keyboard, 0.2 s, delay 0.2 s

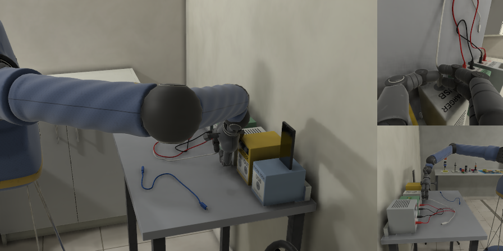R 111 733 1417, -12 76 64, -14 -65 75, 0, tips 0 -13 159, 15 5 162, -15 14 162. Camera 778, 0 41 91, 100 0 0

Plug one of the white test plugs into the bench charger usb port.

> d3 r1 w1
